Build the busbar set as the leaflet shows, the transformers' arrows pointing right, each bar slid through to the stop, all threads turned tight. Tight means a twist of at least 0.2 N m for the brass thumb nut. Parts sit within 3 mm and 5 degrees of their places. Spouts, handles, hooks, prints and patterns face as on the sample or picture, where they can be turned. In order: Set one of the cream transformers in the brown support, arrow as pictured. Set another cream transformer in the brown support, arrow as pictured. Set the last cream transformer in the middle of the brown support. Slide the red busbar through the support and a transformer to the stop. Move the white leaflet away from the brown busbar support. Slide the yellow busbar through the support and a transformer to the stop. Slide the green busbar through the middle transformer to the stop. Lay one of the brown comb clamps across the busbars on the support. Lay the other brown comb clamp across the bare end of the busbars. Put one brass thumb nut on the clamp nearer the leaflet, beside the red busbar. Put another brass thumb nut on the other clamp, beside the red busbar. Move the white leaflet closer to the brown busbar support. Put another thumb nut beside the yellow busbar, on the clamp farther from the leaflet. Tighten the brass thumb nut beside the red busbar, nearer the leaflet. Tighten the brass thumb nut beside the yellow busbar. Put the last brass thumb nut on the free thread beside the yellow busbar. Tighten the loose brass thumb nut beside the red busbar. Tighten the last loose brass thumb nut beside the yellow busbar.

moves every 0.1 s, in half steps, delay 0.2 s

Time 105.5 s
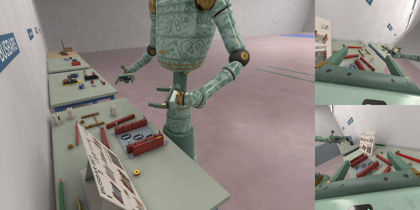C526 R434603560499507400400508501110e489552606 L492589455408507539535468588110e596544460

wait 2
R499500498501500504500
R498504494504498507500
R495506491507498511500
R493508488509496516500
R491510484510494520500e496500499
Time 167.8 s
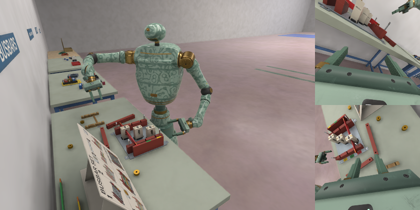C526 R398619513533580450407519469040e365567610 L519680518403507475474468591110e599633583

B519517517
B522521521
B525524523
B528526525
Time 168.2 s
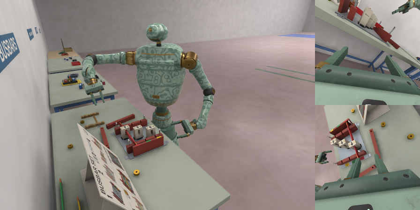C526 R408619497535580452409519464040e369567593 L528680508405508470470468590110e604633577

B530527527
B531528528
B530528527
B529527526
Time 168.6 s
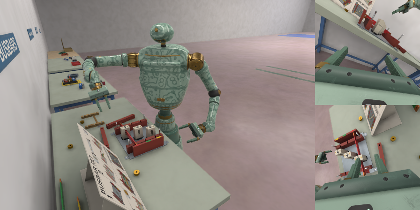C526 R424619473539580455412519456040e378567565 L543680494408508463462468587110e614633569

B527525525
B524522523
B521519519
B517516515
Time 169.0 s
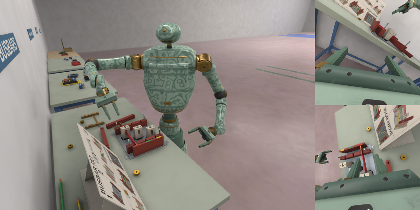C526 R442619452542580458416519450040e389567540 L559680482411507456456468584110e623633563

R499498502 B513512511
B508507507
hold
B503501502
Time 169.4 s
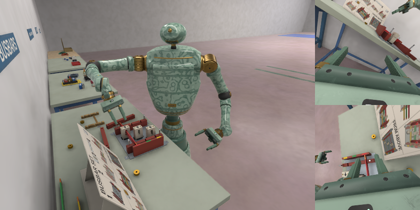C526 R451619442544580460417518447040e394567529 L567680477412507452453468582110e628633560

B506502505
B511505509
B515508512
B519509514
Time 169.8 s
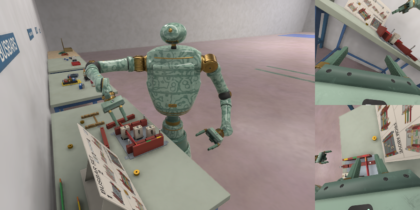C526 R453619439545580460418518445040e396567524 L568680475413507451451468581110e629633559

B523510517
B526512519
B528514521
B529515523
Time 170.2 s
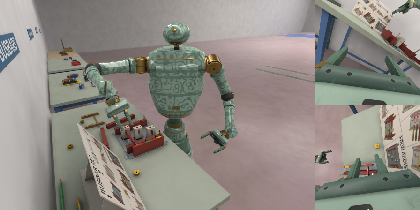C526 R463619425547580463421519441040e402567507 L576680467416508447447468579110e632633553

B530515524
B532515524
B532515524
B531515524
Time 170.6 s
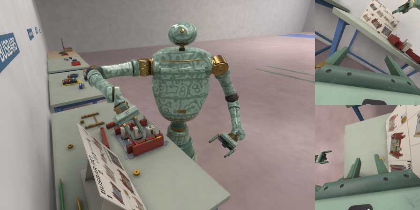C526 R479619406549580466426518436040e411567484 L589680457420507441442468575110e638633547

B529515522
B528514521
B526512520
B523511518
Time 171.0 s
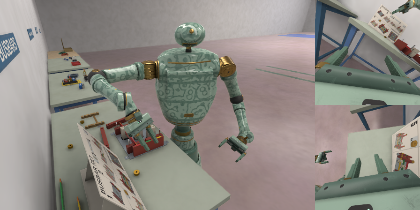C526 R496619389551580470430518431040e423567462 L602680447424507435437468570110e644633541

B519509515
B516507512
B512506509
B507504505
